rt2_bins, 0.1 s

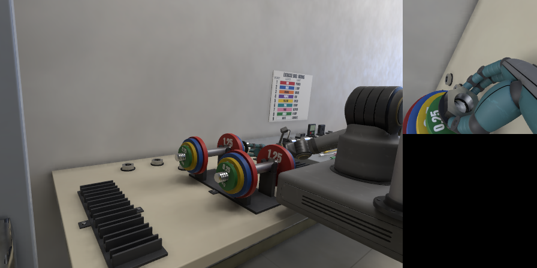R 465 -7 93, 19 95 24, 83 -2 -56, 38, tips 12 14 104, 20 63 105, 5 65 105. Base. Camera -155 649 301, 80 -57 -18, -57 -82 4

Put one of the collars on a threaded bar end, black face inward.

0 128 128 128 128 167 128 183 128 128 128 128 128 128 128 128 128 128 128 128
